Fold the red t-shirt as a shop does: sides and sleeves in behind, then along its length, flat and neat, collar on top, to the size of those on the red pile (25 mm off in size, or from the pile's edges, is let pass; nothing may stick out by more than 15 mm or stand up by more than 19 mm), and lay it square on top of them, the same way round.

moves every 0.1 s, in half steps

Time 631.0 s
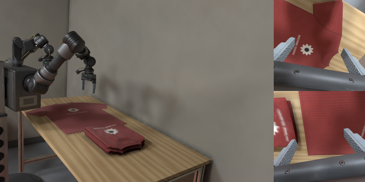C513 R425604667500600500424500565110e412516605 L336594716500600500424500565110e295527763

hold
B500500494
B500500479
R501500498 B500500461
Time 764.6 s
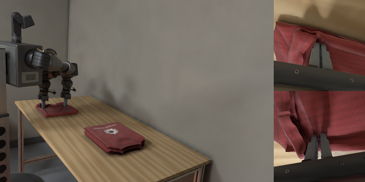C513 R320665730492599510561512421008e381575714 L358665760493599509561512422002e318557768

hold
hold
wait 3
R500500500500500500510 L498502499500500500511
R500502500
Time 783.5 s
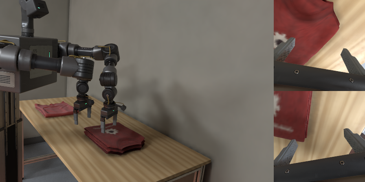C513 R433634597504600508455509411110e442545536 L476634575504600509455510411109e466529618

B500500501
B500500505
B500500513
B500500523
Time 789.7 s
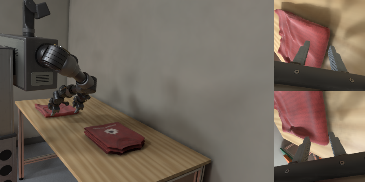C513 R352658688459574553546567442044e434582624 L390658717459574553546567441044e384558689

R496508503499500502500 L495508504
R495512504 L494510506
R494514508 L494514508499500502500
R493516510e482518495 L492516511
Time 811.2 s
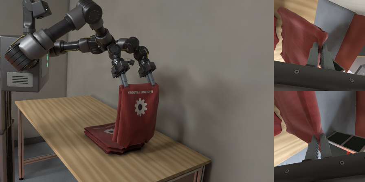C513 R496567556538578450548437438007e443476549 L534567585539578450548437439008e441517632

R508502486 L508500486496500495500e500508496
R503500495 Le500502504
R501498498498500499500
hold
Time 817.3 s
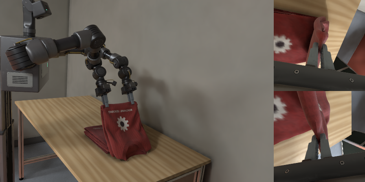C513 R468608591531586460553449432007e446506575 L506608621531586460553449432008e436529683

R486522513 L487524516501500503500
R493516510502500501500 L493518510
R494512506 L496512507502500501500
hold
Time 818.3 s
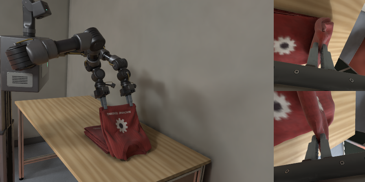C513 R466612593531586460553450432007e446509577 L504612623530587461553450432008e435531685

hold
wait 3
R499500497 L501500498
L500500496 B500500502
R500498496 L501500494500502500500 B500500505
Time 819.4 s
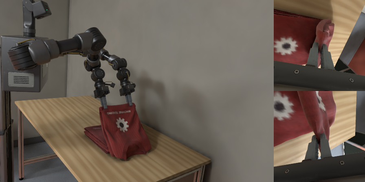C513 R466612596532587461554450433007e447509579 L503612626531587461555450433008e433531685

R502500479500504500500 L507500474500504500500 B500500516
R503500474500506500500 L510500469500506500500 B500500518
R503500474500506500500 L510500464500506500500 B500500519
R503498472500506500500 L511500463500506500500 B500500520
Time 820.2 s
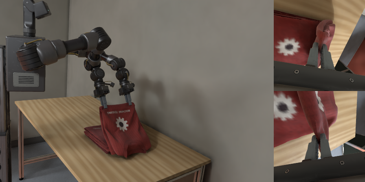C513 R465612598533586462556449434007e453508584 L502612629532587462556450434008e426532681

R505500462500510500500 L516498449500508500500 B500500523
R506500460500510500500 L516498449500508500500 B500500523
R505500462499508502500 L514498448500510500500 B500500523
R505498462499508502500e514490478 L513498450500510500500 B500500522
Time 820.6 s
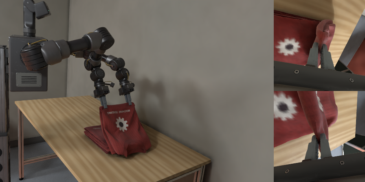C513 R465612598533586462556450434007e457507586 L502612629532587462556450434008e423533676

R504498463500510500500 L515498451500508500500 B500500520
R504498463500510500500 L514500453500508500500 B500500519
R504500463500508500500 L513500455501508498500 B500500518
R505500466500506500500 L512500456501508498500 B500500517
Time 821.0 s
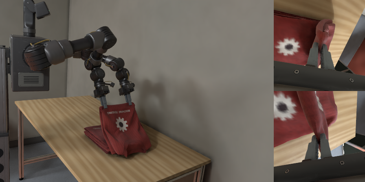C513 R466612597533586462555450434007e460506588 L503612628532587462555450433008e421534671

R504500471500506500500 L513498459500506500500 B500500514
R503500474500506500500 L510498464500506500500 B500500512
R503500474500506500500 L508500468500506500500 B500500510
R502498479497506501500 L508500472500504500500 B500500508
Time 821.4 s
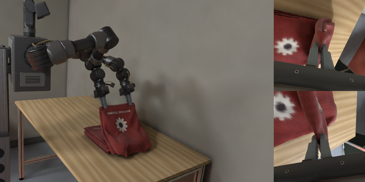C513 R466612596532587462555450433007e463506588 L503612626531587461555450433008e420535665

R502498483 L506500476500504500500 B500500506
R500500487500504500500 L505500482
R499500488 L503500486500502500500
R501500489500502500500 L504498488500502500500
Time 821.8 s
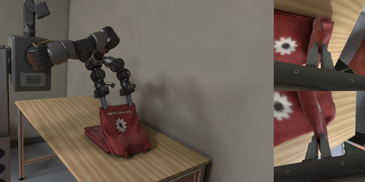C513 R466612594532586461554450432007e464506588 L504612624531587461554450432008e420536660

R500498491 L503498490
hold
hold
R499500502
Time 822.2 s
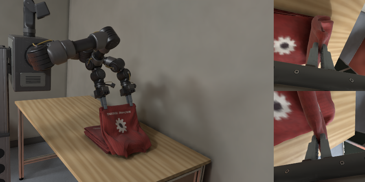C513 R466612593531586461553450432007e465506587 L504612623531587461554450432008e420536659

hold
L500500500
hold
hold
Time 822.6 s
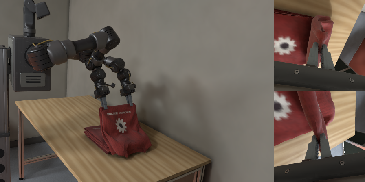C513 R466612593531586461553450432007e465506587 L504612623531587461554450432008e420537659

hold
R496502503 L496502503
R494506508 L494504508
R489510512 L491510513
R486512518 L486514518
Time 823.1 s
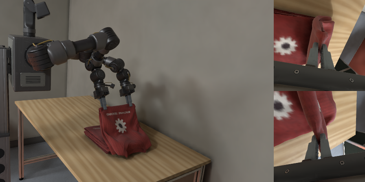C513 R465613595531586461553450432007e464507589 L503613624531587461554450432008e420537661

R481516522502500501500 L480518521
R480520525 L478520524502500501500
R478522524 L478522524
R478522524 L478522524
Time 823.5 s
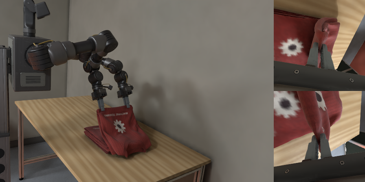C513 R461617600531587461554450432007e462511594 L499617629530587461554451432008e418538669

R478524524501502503500 L480524525
R480524525 L478524524500502500500
R480524525502500501500 L478524524502502501500
R480524525 L480524525
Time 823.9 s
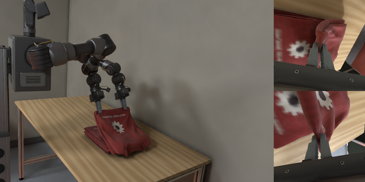C513 R457623605530587461554451431007e459517598 L494623635530587461553451431008e415540676

R479524523502500501500 L481524524502500501500
R479526523 L479526523
R481526524504500502500 L479526523501500503500
R481526524 L481526524503500504500
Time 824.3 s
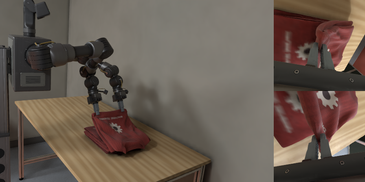C513 R452628610529588462554452430007e455522603 L490628640529588462554452430008e413543681

R481526524 L481526524
R480528521502498501500 L479528523502500501500
R481528522504498502500 L481528522502500501500
R481528522 L481528522
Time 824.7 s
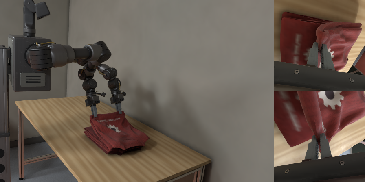C513 R448634615528589464555454430007e452528606 L486634644528589463554454430008e411546685

R482528520 L484528521502500501500
R482530520502500501500 L482530520
R484530521e492540507 L484530521502500501500e495510509
R484530521502500501500 L484530521e492514511
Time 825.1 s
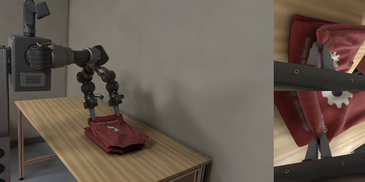C513 R445640619528589464555455430007e449535609 L483640648528589464555455429008e409549688

R487528516502500501500 L487526516502500501500
R489522512 L489522512
R491516509502500501500 L493516510
R494510508 L494512508502500501500
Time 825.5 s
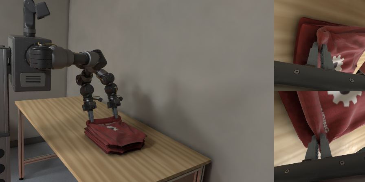C513 R442645622527590465555456429007e446540611 L480646652527590465555456429008e408552689

R498506504
hold
hold
hold
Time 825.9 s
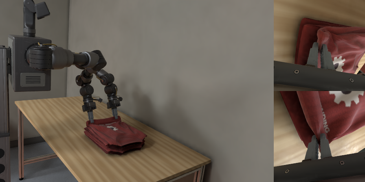C513 R442646623527590465555456429007e446541611 L480646652527590465555456429008e408552689

R496502503 L499502502
R495504504 L496506503
R494508506 L494510506
R492512507 L493514510
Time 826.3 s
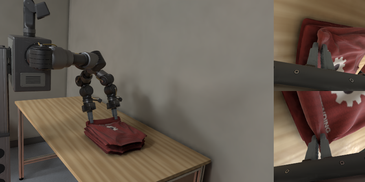C513 R441648624527590465555456429007e445542612 L479648653527590465555456429008e407553690

R490518510501500503500e494524503 L490518510
R489522512e496534500 L490522510500498500500
R490522510e496536498 L490522510
R493518510e496530498 L493520510
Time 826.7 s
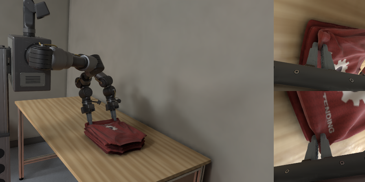C513 R440651625527590465555456429008e443548612 L478651655528590465555455429009e406556691

R494516508e499524497 L494518508502500501495
R494516506e502516496 L496516507501500503495
R497514505e505510496 L496514507503500504495
hold
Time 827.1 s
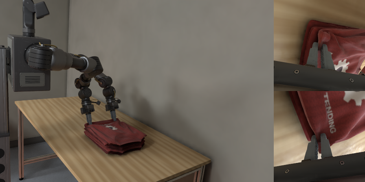C513 R439652626528589464555455429009e442550612 L478652655528589464555454430009e405556691

hold
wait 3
R498502504 L496508507
R498496504503500504515 L496500507503500504514
R497496505503500504512 L494500508503500504512
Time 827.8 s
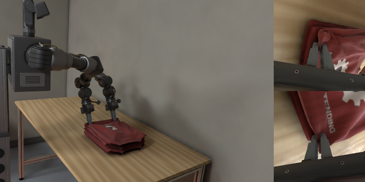C513 R439651626527589465555455429008e443550612 L477651655528589464555455430012e405556692

R495496509504500505522 L495498509504500505518
R493494510 L496492507505500503500
R494492506505500503511 L494490506505500503512
R494494506505500503500 L493494505505500503500
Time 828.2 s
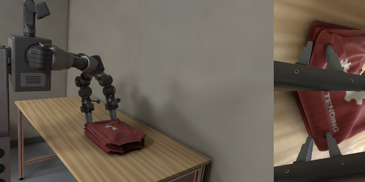C513 R438650628525591467556458428032e444548611 L476650657526591467556458428032e405554692

R494498506507500504500 L494496506504500505500
R494500508506500506500 L494500508506500506500
R495498509508500506500 L495498509508500506500
R494496508508500506500 L494496508508500506500
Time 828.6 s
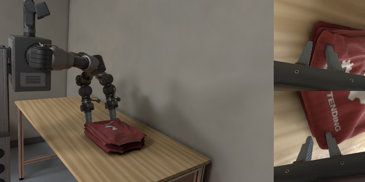C513 R437650629522593471557464426032e446547610 L475650659523593471557463427032e407552691

R494494508508500506500 L494494508508500506500
R493492510508500506500 L492492507506500506500
R493488510506500506500 L491488509508500506500
R494480508507500504500 L493480510509500505500
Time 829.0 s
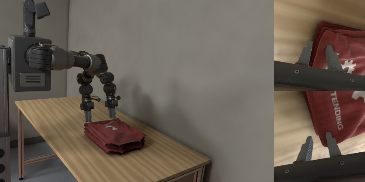C513 R435648631518595476559470425032e450545608 L473648661518595476559470425032e408549690

R494474508509500505500 L494474508509500505500
R495468504508500506500 L495466504508500506500
R497462501508500506500 L499460502508500506500
R500462500508500506500 L501462498506500506500
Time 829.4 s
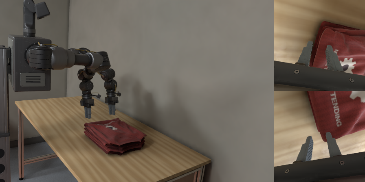C513 R434642632515597481560476423032e454540605 L472642662515597481560476423032e409543689

R503464499506500506500 L501466498506500506500
R501478498503500504500 L501478498
hold
hold
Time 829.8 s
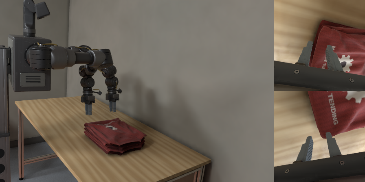C513 R435636632512598485560481423032e458536602 L473636661512598485560481423032e411539687

hold
hold
R504496493502504501540e507488495 L502498496500500500540
R509488484504508502540 L504494493502502501540
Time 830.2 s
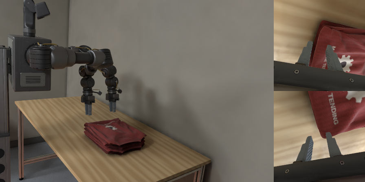C513 R435636632511598485560482422032e458535602 L473636662512598485560480423032e411539687

R516478470504512502540e526466473 L507490490503502499540
R522470459505516503540e538458459 L512486486502502496540
R529462450507520504540 L516480483502504496540
R534458441508526502539 L519476481504504497540
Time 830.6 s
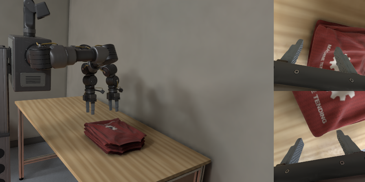C513 R438631625508599488552485416079e466528593 L475634659513598486559481422074e412537684

R538460437510528503500 L519478478504504497529
R542460439509526505500 L521476477502504496500
R544464444509526505500 L520476479502504496500
R544470444507526504500 L519476481502506496500
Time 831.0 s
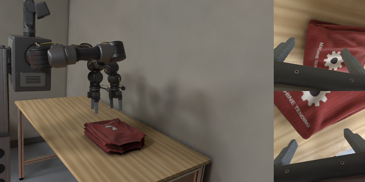C513 R448621611504600494533493406110e478522574 L479628654515598487556481419110e414534679

R547474446507526504500 L518476483504506497500
R549480447507528504500 L518478480504504497500
R552486449505530503500e526492409 L519478478502504496500
R557490449504532502500e518490416 L520476479502504496500
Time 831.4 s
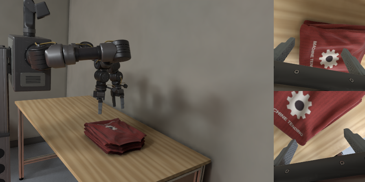C513 R459617600500600499513499401110e485520554 L483623650517598489552482417110e416531674

R558494452502532501500 L519476481504504497500
R557496453500534500500 L518478480504504497500
R560494452500536500500 L519476478502504496500
R560494452500534500500 L519476478502504496500
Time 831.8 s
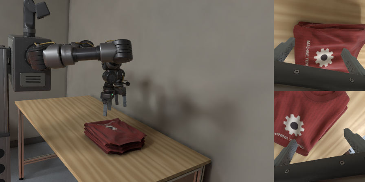C513 R471616590500600500487500401110e487519537 L488618646518598490549482415110e418529668

R561496453500534500500 L519476481502504496500
R563496454498536499500 L519478481502506496500
R568496454498536499500e497496451 L519478481504504497500
R567496456500534500500e495496454 L518476480504504497500
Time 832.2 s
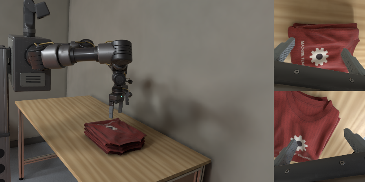C513 R485615580500600500462500408110e487519525 L492614642520598492546483413110e419527662

R568498457500534500500 L519476478502504496500
R570498458501534498500 L519476481502504496500
R562498465501530498500 L516480483502504496500
R552500471498526499500 L513484484
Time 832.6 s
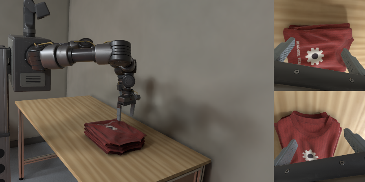C513 R499614571500600501441500419110e486520516 L496609637522597493543483411110e420525656

R538500480498520499500 L510488490501502498500
R524498488500512500500 L506492494
R513498493500506500500
L500498500
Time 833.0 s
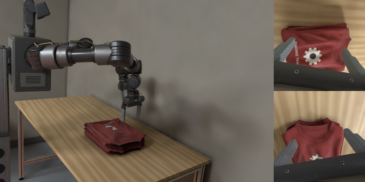C513 R506614568499600500433500426110e486521515 L497607636523597493542483411110e420525653

hold
R499500502
hold
hold
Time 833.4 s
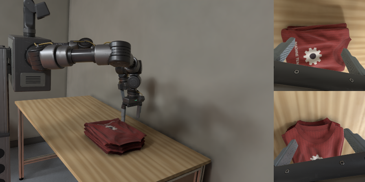C513 R506614568500600500432500426110e486521515 L497607636523597493542483411110e420525653

B500500505
B500500519
R498500504 B500500537
L498500508500500500500 B500500550
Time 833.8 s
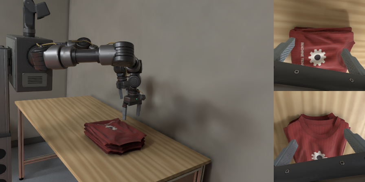C513 R506615579499600501438500421110e490521523 L493607646523597495549484414110e416525657

R499498511 B500500555
R499498506 B500500551
B500500538
B500500520
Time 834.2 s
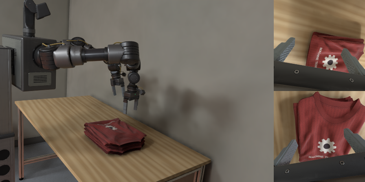C513 R504614603500600500450500414110e496521546 L481607667524597498560483422110e404525666

R501500489
L504500493
L502500496
hold
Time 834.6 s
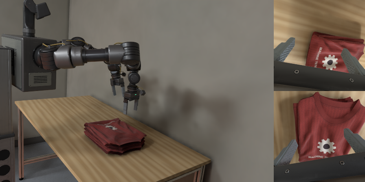C513 R504615601499600500450500414110e496521546 L482607666524597498560484422110e403525666

hold
hold
hold
hold
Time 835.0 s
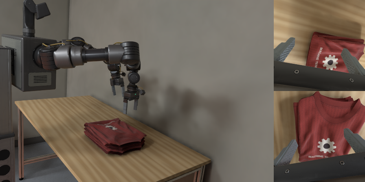C513 R504614602500600500450500414110e496521546 L482607667524597498560484422110e403525667

R504502502500496500500 L498500499
R505504507500492500500 L496498500498500499500
R507506513500486500500 L492496502496500500500
R510508515500480500500 L490496502
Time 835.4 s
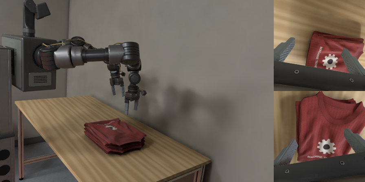C513 R506615604499600500457500410110e496521548 L481606667524597496560482422110e402524668

R516512517500474500500 L488496501495502502500
R518514521500470500500 L488494498493502501500
R522514523500468500500 L487492500493500501500
R522514523501468498500 L486494501493500501500
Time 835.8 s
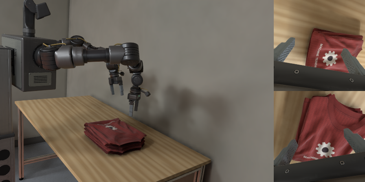C513 R510618608499600500478500403110e496523554 L478605666523597492559479422110e400523673

R519514524501468498500 L484494500493502501500
R519514524500468500500 L485494499493502501500
R520514522500468500500 L487494500493502501500
R520514522501468498500 L487494500493502501500
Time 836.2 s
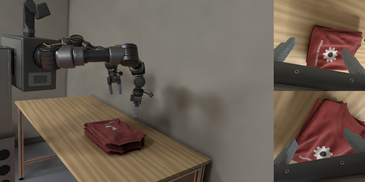C513 R514622613499600500502500400110e495524561 L475604666523596487558475423110e398521678

R520514522501468498500 L487494500493500501500
R520516522500468500500e495518531 L485494499493500501500
R521514525500470500500e495520531 L487494500493502501500
R522514523501470498500 L487494500493502501500
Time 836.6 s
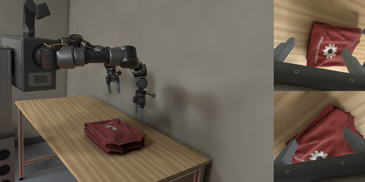C513 R519625618499600500525500403110e494528568 L472603666523596482558472424110e395521683

R522514523501468498500 L487494500492500502500
R520514522500468500500e491524534 L485494499492500502500
R519514524500468500500 L485494499493502501500
R518516521501468498500 L486494501496502500500
